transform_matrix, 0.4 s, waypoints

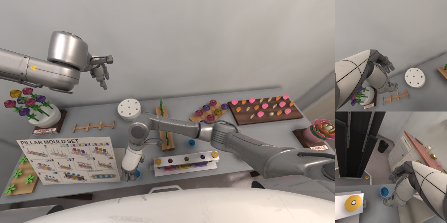R 278 114 122, 0 -1 -100, -83 55 -1, 58, tips 12 13 135, 26 88 135, 7 88 135, -11 43 71. L 584 212 382, 0 0 -100, -98 -17 0, 40, tips 14 -23 134, 25 -79 136, 6 -79 135, -11 -43 71. Base. Head -6 55. Camera 127 -6 785, 56 -6 -82, -11 -99 0
right matrix: -0.553 -0.833 0.004 0.278 -0.833 0.553 -0.008 0.114 0.004 -0.008 -1.000 0.122; gripper: 0.058; thumb: 0.012 0.013 0.135; index: 0.026 0.088 0.135; middle: 0.007 0.088 0.135; ring: -0.011 0.043 0.071
left matrix: 0.175 -0.985 0.005 0.584 -0.985 -0.175 0.002 0.212 -0.001 -0.005 -1.000 0.382; gripper: 0.040; thumb: 0.014 -0.023 0.134; index: 0.025 -0.079 0.136; middle: 0.006 -0.079 0.135; ring: -0.011 -0.043 0.071
base: 0.000 0.000 0.000
head: -0.106 0.965

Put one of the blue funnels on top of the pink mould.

right matrix: -0.258 -0.966 0.001 0.272 -0.966 0.258 -0.002 0.138 0.001 -0.001 -1.000 0.070; index: 0.026 0.088 0.136
left matrix: 0.175 -0.985 0.005 0.584 -0.985 -0.175 0.002 0.211 -0.001 -0.005 -1.000 0.382
